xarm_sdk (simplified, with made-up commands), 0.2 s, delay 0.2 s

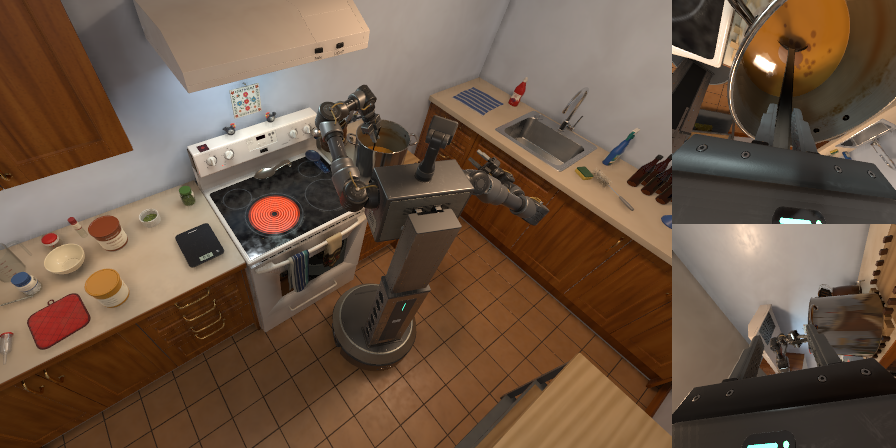R 418 -533 1174, 70 64 32, 29 16 -95, 60. L 574 -7 1224, -4 -40 -92, 64 -71 28, 21. Base. Camera -791 603 2302, 60 -20 -78, -22 -97 7
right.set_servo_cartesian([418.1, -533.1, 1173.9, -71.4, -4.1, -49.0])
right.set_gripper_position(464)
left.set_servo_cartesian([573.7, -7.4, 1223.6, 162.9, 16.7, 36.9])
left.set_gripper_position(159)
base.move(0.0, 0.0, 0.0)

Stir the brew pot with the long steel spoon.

right.set_servo_cartesian([418.2, -533.0, 1173.9, -71.4, -4.1, -49.0])
left.set_servo_cartesian([542.0, -33.3, 1225.8, 161.6, 26.2, 33.5])
left.set_gripper_position(0)
